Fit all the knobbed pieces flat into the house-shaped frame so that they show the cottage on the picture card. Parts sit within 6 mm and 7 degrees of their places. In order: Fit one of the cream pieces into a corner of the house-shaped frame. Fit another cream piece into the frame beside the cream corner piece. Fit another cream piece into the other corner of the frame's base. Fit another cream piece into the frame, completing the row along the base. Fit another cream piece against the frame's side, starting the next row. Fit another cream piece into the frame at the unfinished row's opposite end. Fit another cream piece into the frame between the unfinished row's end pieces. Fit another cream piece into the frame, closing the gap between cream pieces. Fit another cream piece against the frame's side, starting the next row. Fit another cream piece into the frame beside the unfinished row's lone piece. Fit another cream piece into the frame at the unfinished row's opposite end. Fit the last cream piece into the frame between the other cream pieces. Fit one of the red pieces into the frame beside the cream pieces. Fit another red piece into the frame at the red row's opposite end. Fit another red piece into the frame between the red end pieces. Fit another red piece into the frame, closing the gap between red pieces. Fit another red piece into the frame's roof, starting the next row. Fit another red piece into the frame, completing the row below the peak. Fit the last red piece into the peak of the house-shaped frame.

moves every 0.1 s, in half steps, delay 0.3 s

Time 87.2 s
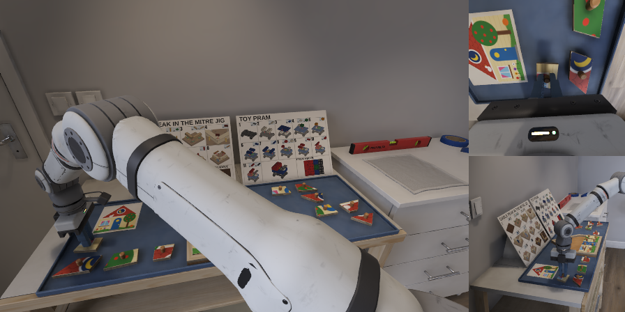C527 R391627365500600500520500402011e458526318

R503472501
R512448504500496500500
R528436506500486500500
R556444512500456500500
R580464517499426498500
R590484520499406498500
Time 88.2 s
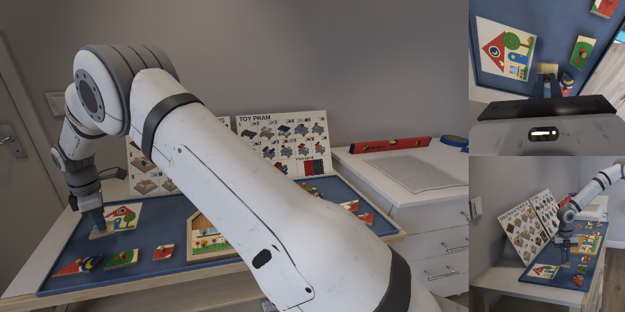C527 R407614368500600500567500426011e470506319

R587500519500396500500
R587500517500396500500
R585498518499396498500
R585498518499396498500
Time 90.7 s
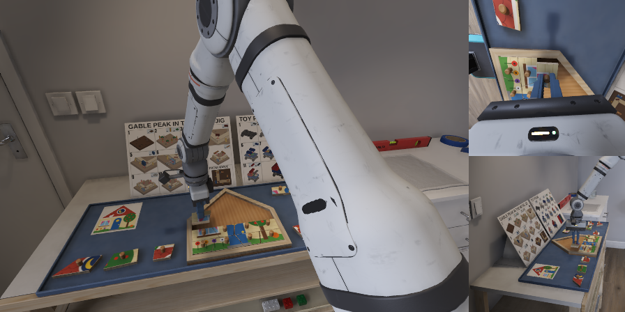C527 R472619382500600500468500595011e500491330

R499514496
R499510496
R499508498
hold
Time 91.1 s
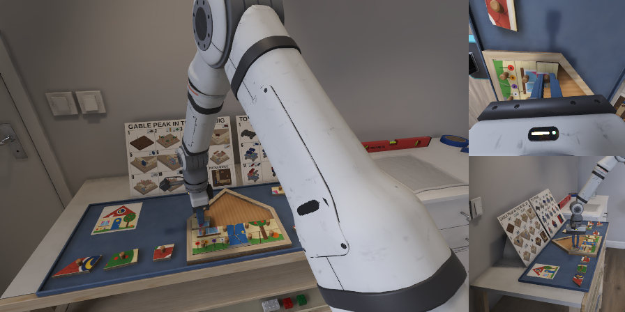C527 R471624382500600500468500595011e499493332

hold
R500504500500500500514
R500504500500500500509
hold
hold
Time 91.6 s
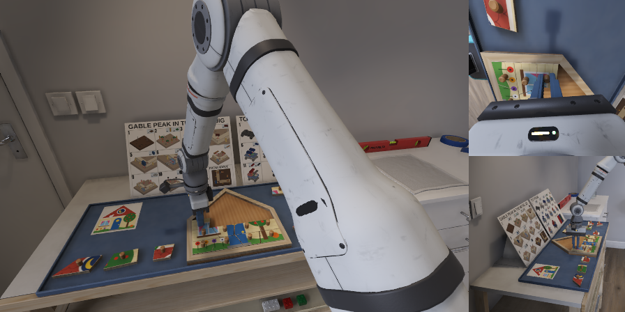C527 R471625381500600500468500595011e499494332

hold
hold
R500492500500500500509
R500480500
R511468506
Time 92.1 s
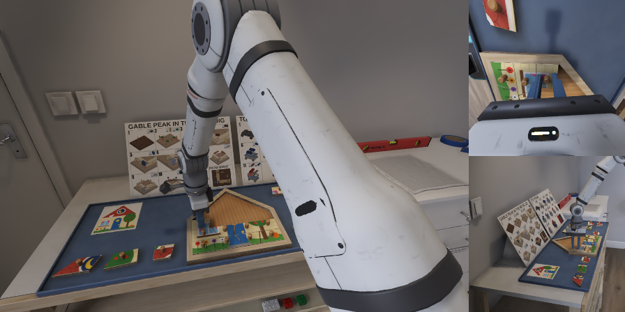C527 R471626381500600500468500595020e499494332

R532460520
R558464537
R579480552
R593494560
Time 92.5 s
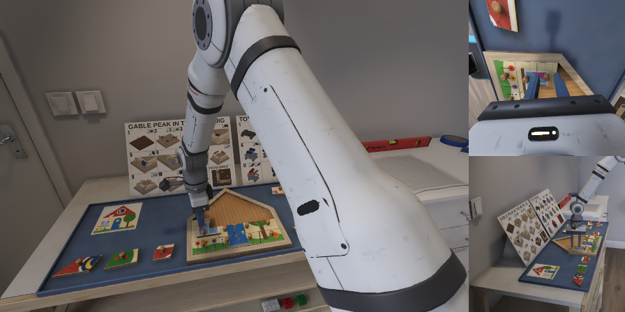C527 R472622382500600500468500595029e501491331

R597500564
R597500564500502500500
R598500562
R596500563
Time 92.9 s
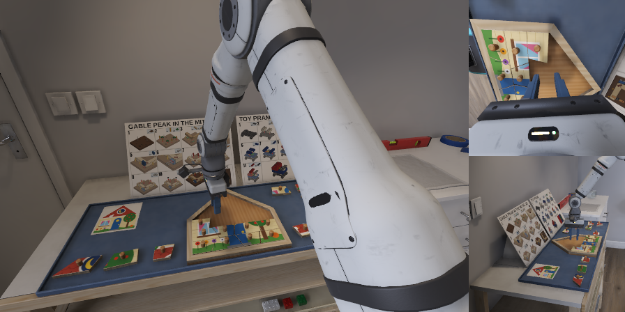C527 R486618391500600500468500595029e509490334

R596500563
R596500563
R598500562
R596500563501502497500
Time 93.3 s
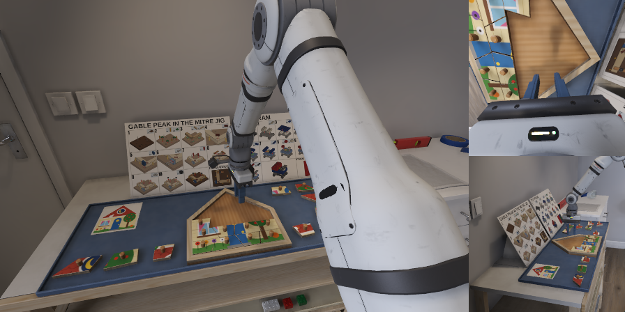C527 R506618404499600500469500595029e520493340

R596500563
R591502560
R584504554
R566510540
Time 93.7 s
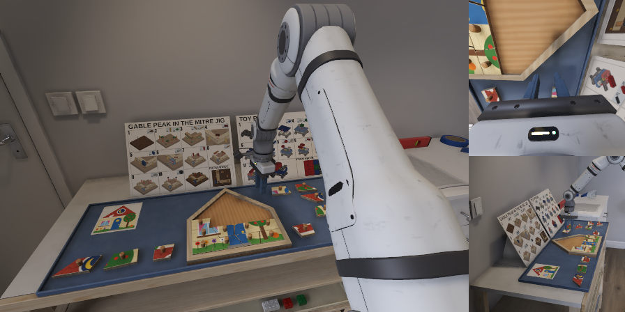C527 R525618416499600500469500595029e530499346

R541514527
R520512513
R509508505
hold
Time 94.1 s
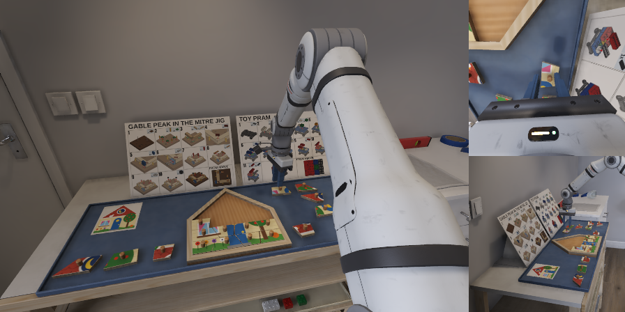C527 R542619427500600500470500595029e539506352

hold
hold
hold
R500510500
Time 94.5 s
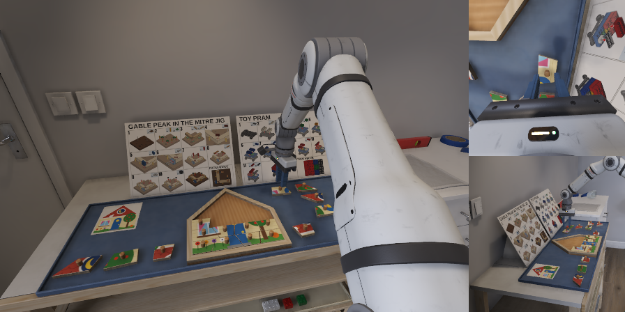C527 R545621428500600500470500595029e540508353

R500522500
R500530500
R502528499500500500470
R502520499
hold
R500502500
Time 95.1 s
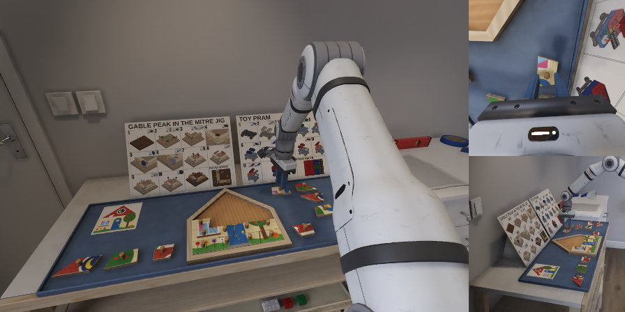C527 R545625429500600500470500595029e540511355

hold
hold
hold
hold
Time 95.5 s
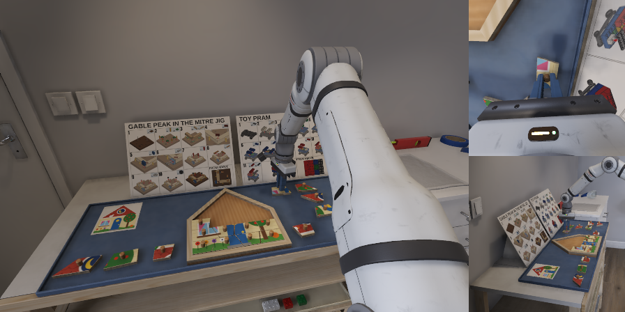C527 R545627429500600500470500595011e541512355

R499488498
R497474499
R488448492
R475434482
R450440462
R427464443498498501500
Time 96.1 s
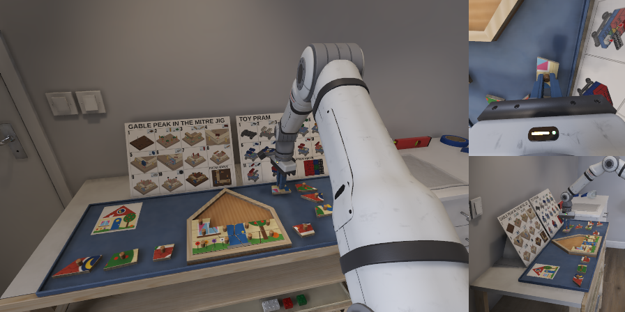C527 R544624428500600500470500595011e540511354

R412484432498496501500
R409494429
R409498429500498500500
R409500429500498500500
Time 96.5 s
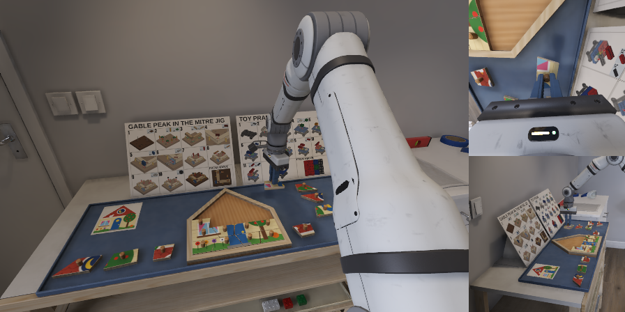C527 R531614418500600500469500595011e533498346

R407498430500496500500
R409498429
R410498431499496503500
R410500433
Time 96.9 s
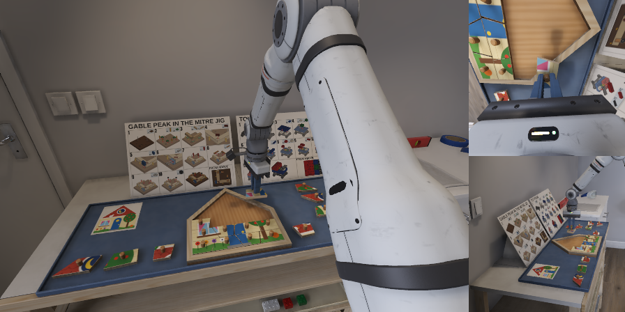C527 R513614404501600500467500594011e524491339

R416500437
R427504443500498500500
R449508458
R471512475
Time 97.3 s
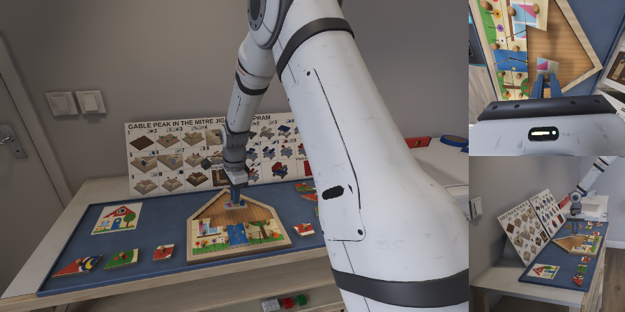C527 R497614392500600500465500594011e517487333

R487514490
R497516497
hold
R500506500
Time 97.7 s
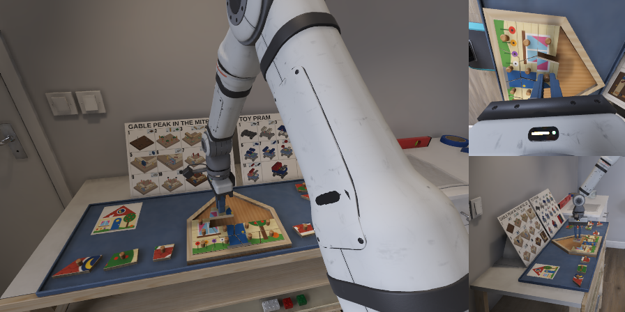C527 R487616385500600500465500594011e510486330

hold
hold
hold
R500512500
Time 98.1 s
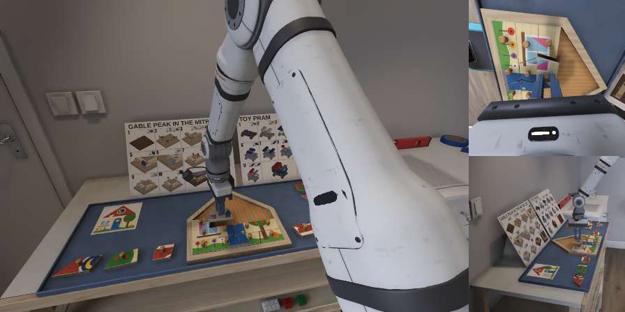C527 R487618385500600500465500594011e509487331

R500524500
R499530498
R499526498
R499520498
R499514498
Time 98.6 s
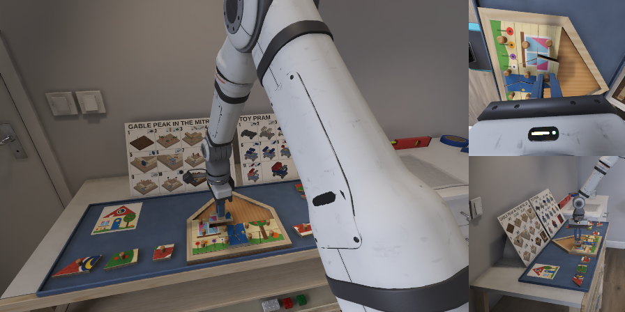C527 R487620385500600500465500594011e509489332

R499510498
R499508498
R499506498
hold
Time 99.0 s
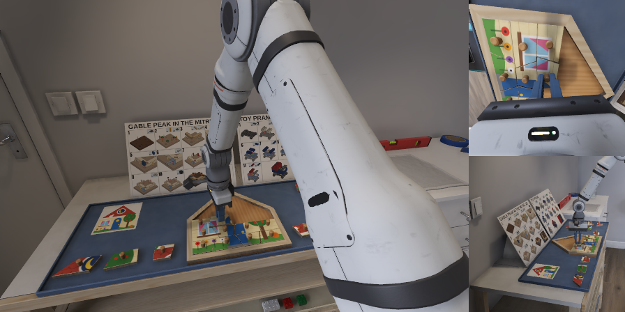C527 R487624385500600500465500594011e508491334

hold
R500502500500498500514
R500502500500498500509
hold
hold
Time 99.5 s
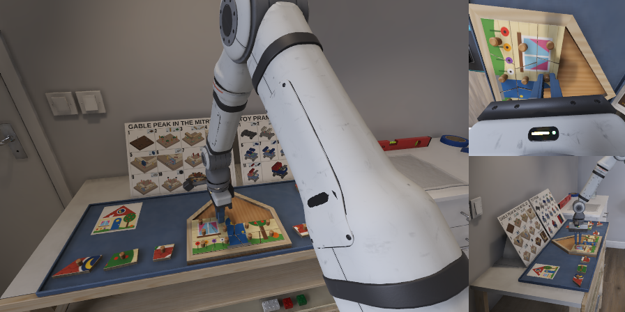C527 R487625384500600500465500594011e507492335

R500494500500500500509
R500482500
R489470494
R469460482
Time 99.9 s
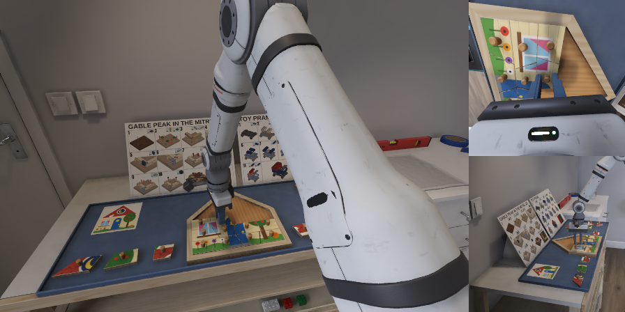C527 R487626385500600500464500593020e507492335

R441464470
R419480459
R404496455
R401502452
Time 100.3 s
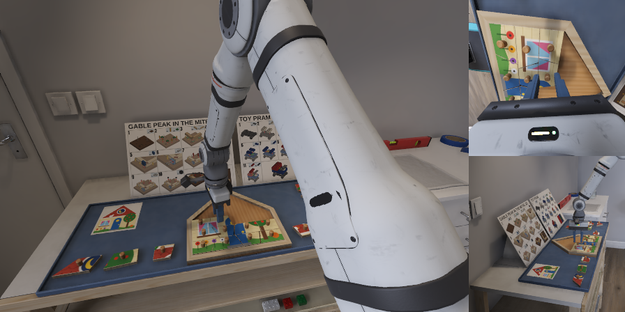C527 R483619382500600500464500593029e506488330

R400500450
R400498450
R398500450
R400500450
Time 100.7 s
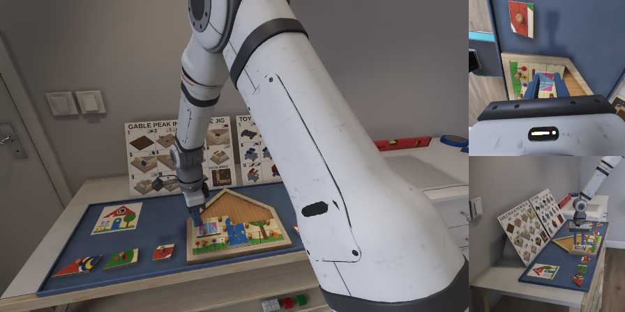C527 R467618375501600500464500593029e498488325

R400500450
R400500450
R403502453
R414506457
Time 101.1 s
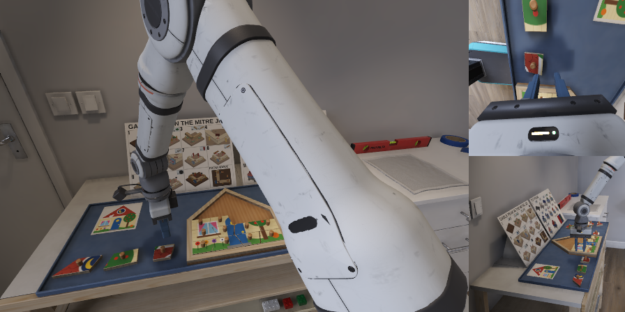C527 R446618365501600500464500593029e487490319

R433508467
R459514480
R481512490501500502500
R494508496
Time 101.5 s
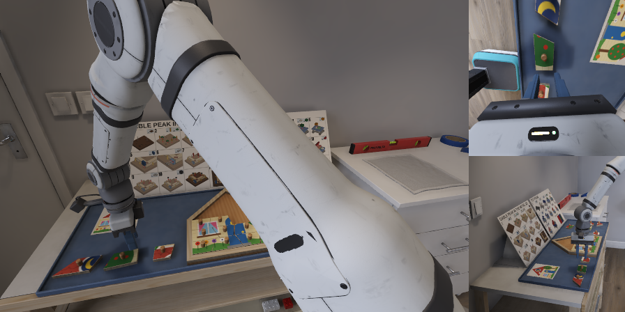C527 R427618355501600500464500593029e477494314

hold
hold
hold
hold
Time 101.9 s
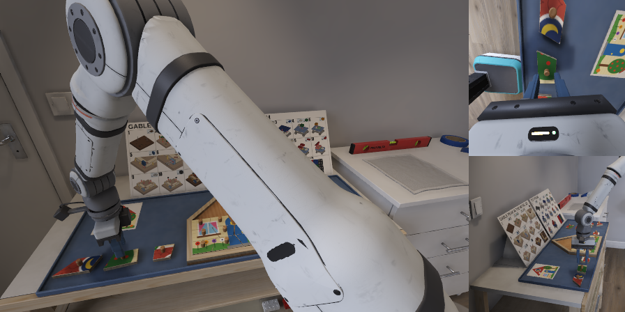C527 R422621352500600500464500593029e474497313

R500510500
R498522501
R498530501
R500528500500500500470
R501520497
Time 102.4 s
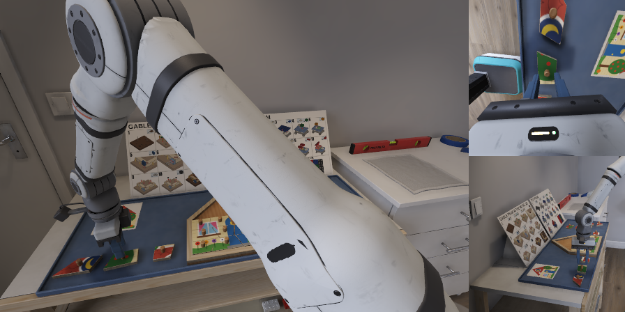C527 R422622352500600500464500593029e473497313

R500510500
hold
hold
hold
